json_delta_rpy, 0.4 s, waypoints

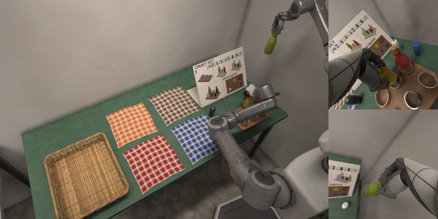R 822 -395 442, -3 1 -100, 93 -36 -4, 13, tips 16 33 134, 25 62 135, 6 63 135, -11 58 131. L 635 -193 114, 1 0 -100, -98 19 -1, 39, tips 14 -23 134, 25 -78 135, 7 -78 135, -11 -73 131. Base. Camera -28 629 1165, 59 -21 -78, -36 -93 -1

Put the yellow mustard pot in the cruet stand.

{"right": {"position": {"x": 0.1, "y": -0.1, "z": 0.2}, "rotation": {"roll": 0.3, "pitch": -0.4, "yaw": -0.5}, "grip": 0.01, "thumb": {"thumb_x": -7.0, "thumb_y": 19.1, "thumb_z": -6.9}, "index": {"index_x": -1.8, "index_y": -11.6, "index_z": -4.7}, "middle": {"middle_x": -0.2, "middle_y": -7.8, "middle_z": -3.7}, "ring": {"ring_x": 0.0, "ring_y": 0.3, "ring_z": 0.0}}, "left": {"position": {"x": -0.7, "y": -1.9, "z": -14.0}, "rotation": {"roll": 0.1, "pitch": 0.2, "yaw": -0.5}, "grip": 0.24, "thumb": {"thumb_x": 1.1, "thumb_y": -19.3, "thumb_z": -4.1}, "index": {"index_x": -1.9, "index_y": 13.7, "index_z": -3.0}, "middle": {"middle_x": -0.3, "middle_y": 6.2, "middle_z": -1.4}, "ring": {"ring_x": 0.0, "ring_y": 0.1, "ring_z": 0.0}}, "base": {"forward": 0.2, "left": 0.0, "turn_left": 0.0}}
